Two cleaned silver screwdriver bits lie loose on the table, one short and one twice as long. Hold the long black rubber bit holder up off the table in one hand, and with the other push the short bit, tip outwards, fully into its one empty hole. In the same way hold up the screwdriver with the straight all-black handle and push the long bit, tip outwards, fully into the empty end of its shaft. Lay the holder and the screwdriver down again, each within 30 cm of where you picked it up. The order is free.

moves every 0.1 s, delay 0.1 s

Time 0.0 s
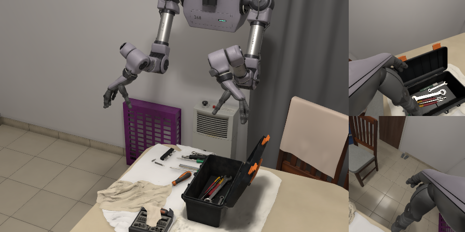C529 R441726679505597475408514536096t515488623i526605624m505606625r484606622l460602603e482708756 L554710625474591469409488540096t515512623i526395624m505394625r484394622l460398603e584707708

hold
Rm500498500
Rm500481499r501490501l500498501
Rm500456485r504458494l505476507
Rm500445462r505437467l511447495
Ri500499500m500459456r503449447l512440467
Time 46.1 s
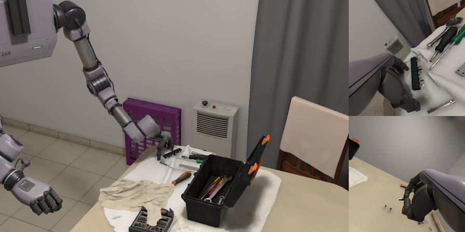C529 R414723503545589490575456451000t515538608i521549610m505544568r488541560l473538555e336697590 L490791685500600500449501414083t515502624i525405626m505404625r485404622l462406607e416715710

L491502501499496500500
L491502502499496501500
L490502502500496501500m500501500
L490502501500495501500
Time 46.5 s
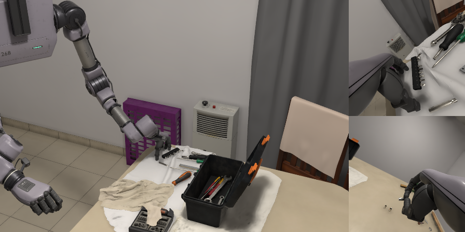C529 R414723503545589490575456451000t515538608i521549610m505544568r488541560l473538555e336697589 L487791685501600500454501411083t515502624i525405626m505403625r485404622l462406607e414715711

L490502501499495501500
L491502501499496500500
L492502501500497500500
L495500500
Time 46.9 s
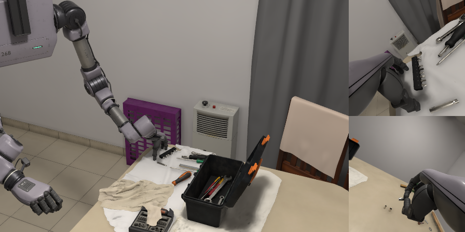C529 R414723503545589490575456451000t515538608i521549610m505544568r488541560l473538555e336697589 L484791686501600500459501409083t515502624i525405626m505404625r485404622l462406607e413716711

L498498500m500501501
L499495501
L500491501
L500488500
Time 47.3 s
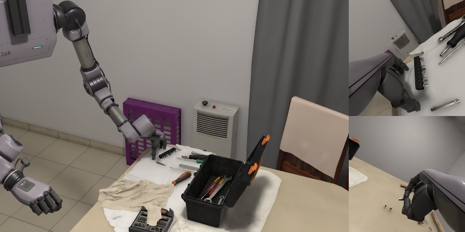C529 R414723503545589490575456451000t515538608i521549610m505544568r488541560l473538555e336697589 L483789686500600500460500408083t515502624i525405626m505405626r485404622l462406607e412715712

L500488500m500499500
L500493500
hold
hold
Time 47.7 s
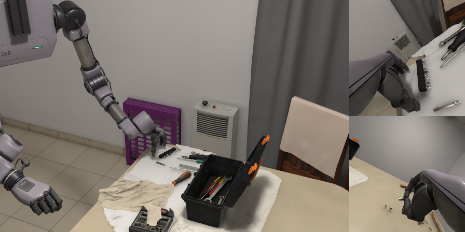C529 R414723503545589490575456451000t515538608i521549610m505544568r488541560l473538555e336697589 L483785686500600500460500408083t515502624i525405626m505404626r485404622l462406607e412715714

L501497500500502500500t500498500i500501500m500501500r500502500l500501501
L501494500500506500500t500494500i500504500m500504500r500505500l501504502
L502493500500513500500t500491500i499508500m500508500r501508500l501507502
L503494499500520500500t500490500i499510500m500510500r501510500l502509502
L504496498500527500500t500489500i499510500m500511500r501511500l502509501
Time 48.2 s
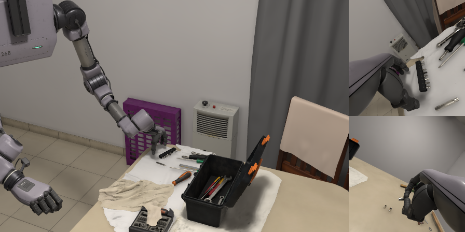C529 R414723503545589490575456451000t515538608i521549610m505544568r488541560l473538555e336697589 L484783685500600500447500415070t515495624i524411626m505410626r485410622l464413610e411715718

L505498498500532500500t500489500i499510500m500511500r501511500l502507499
L505499499500534500500t500498500i500501500m500501499r500505500l500501498
L505499499500534500500t500493499i500503499m500502499r500504500l500501498
L506499498499536500500t500501500i500502500m500503500l498493499
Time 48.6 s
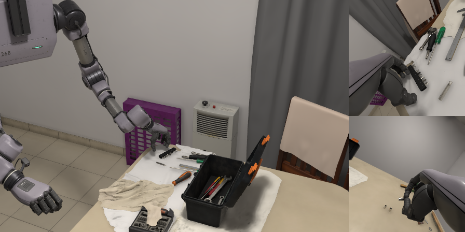C529 R414723503545589490575456451000t515538608i521549610m505544568r488541560l473538555e336697589 L486782685500600501414500448052t515486624i524419626m505419625r486421622l465422610e408712729

L505500498499536500500t500501500i500501500m500501500l499497500
L505500498499535500500t500495500i500503500m500502500l500502500
L506499498499535500500t500499500i500502500m500502500l500501500
L506499498499534500500t500497500m500502500l501503500
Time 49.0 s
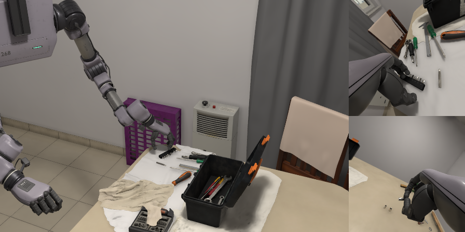C529 R413723503545589490575456451000t515538608i521549610m505544568r488541560l473538555e336697589 L488782684500600501400500500046t515483624i523422625m505421625r487423622l465420610e411705741

L506499499499534500500t500501500
L505500499499533500500
Rt502504499 L505499499499530500500l500501500
L504499498499525500500
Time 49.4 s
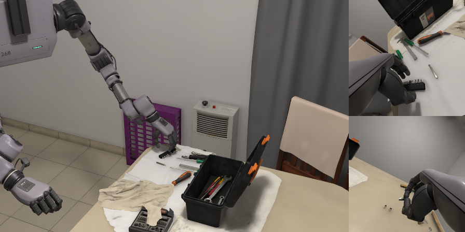C529 R414723503545589490575456451000t515538608i521549610m505544568r488541560l473538555e336697589 L490782683500600500412500548045t515483624i523423625m505423625r487423622l465422610e419698748

L504499499500520500500
L503500499500514500500
L502500500500509500500
hold
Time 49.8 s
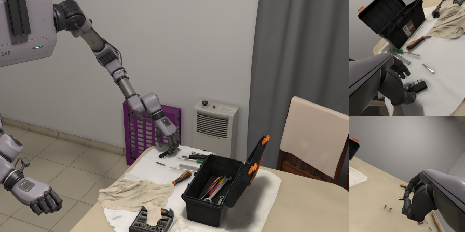C529 R414723503545589490575456451000t515538608i521549610m505544568r488541560l473538555e336697589 L492782682500600500429500570045t515483624i523423625m505423625r487423622l465422610e423695750

L500500500
hold
hold
L500504500
L500508500
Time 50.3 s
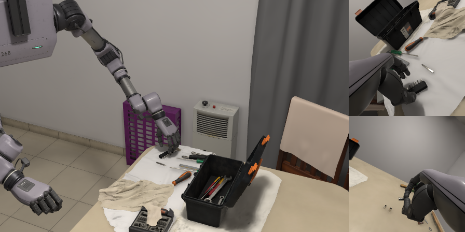C529 R414723503545589490575456451000t515538608i521549610m505544568r488541560l473538555e336697589 L492782682500600500430500571045t515483624i523423625m505423625r487423622l465422610e423695749

L500512499
L500514499
L500515500
L500512500
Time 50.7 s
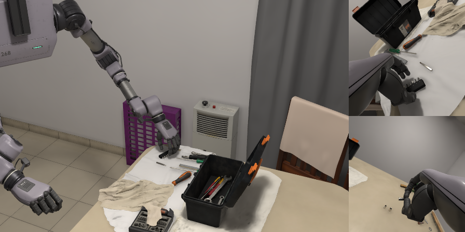C529 R414723503545589490575456451000t515538608i521549610m505544568r488541560l473538555e336697590 L492787682500600500430500571045t515483624i523423625m505423625r487423622l465422610e422699745

L500509500
L500505500
hold
hold
